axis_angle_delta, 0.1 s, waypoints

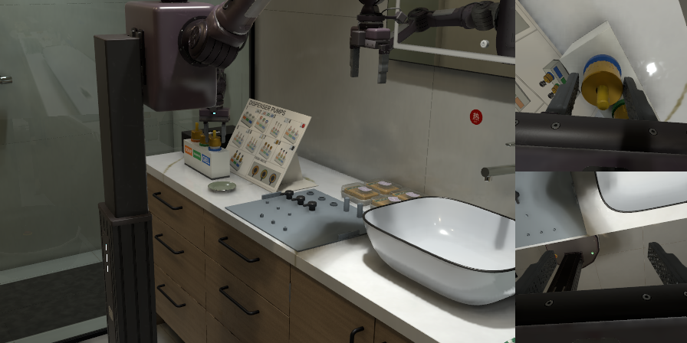R 460 -317 499, 0 0 -100, 0 -100 0, 110. L 380 533 145, 0 0 -100, -85 53 0, 52. Base. Camera -519 -1685 746, 42 86 -29, 90 -44 0

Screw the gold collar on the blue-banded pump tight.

right position: 0.0 0.0 0.0; rotation: 0.72 -0.70 0.01 0.1
left position: 0.0 0.0 0.0; rotation: 0.00 0.00 1.00 10.0
base: 0.0 0.0 0.0
